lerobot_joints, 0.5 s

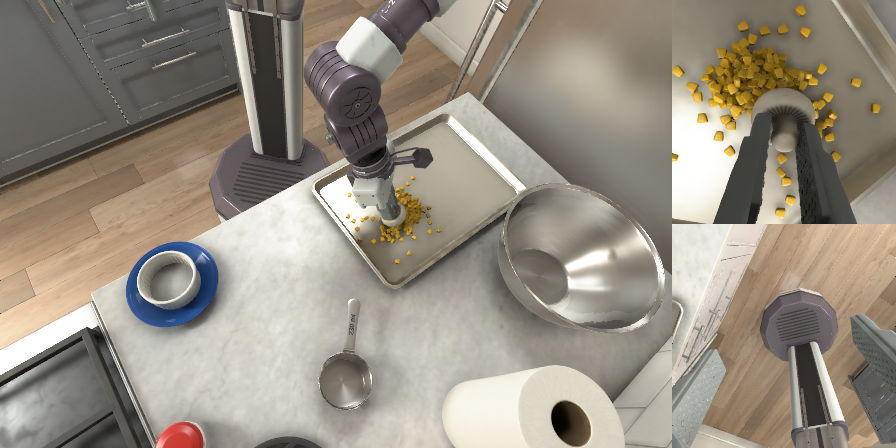R joints 132 5 -103 87 -84 42 169, 476 -10 1265, 0 0 -100, 0 -100 0, 104. L joints 103 37 -134 94 -72 -9 51, 513 408 955, 4 43 -90, 100 -9 0, 21. Torso joints 817. Camera 875 312 1557, -46 0 -89, -16 98 8
{"right_j1.pos": 131.6, "right_j2.pos": 5.3, "right_j3.pos": -103.5, "right_j4.pos": 87.4, "right_j5.pos": -83.5, "right_j6.pos": 41.5, "right_j7.pos": 169.4, "right_grip.pos": 100, "left_j1.pos": 102.7, "left_j2.pos": 36.7, "left_j3.pos": -134.1, "left_j4.pos": 94.0, "left_j5.pos": -72.5, "left_j6.pos": -8.7, "left_j7.pos": 50.7, "left_grip.pos": 20, "t1.pos": 817.3}

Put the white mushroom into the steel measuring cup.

{"right_j1.pos": 131.5, "right_j2.pos": 5.4, "right_j3.pos": -103.4, "right_j4.pos": 87.5, "right_j5.pos": -83.5, "right_j6.pos": 41.5, "right_j7.pos": 169.5, "right_grip.pos": 100, "left_j1.pos": 103.8, "left_j2.pos": 36.9, "left_j3.pos": -133.9, "left_j4.pos": 94.7, "left_j5.pos": -73.4, "left_j6.pos": -8.2, "left_j7.pos": 50.8, "left_grip.pos": 15, "t1.pos": 817.5}
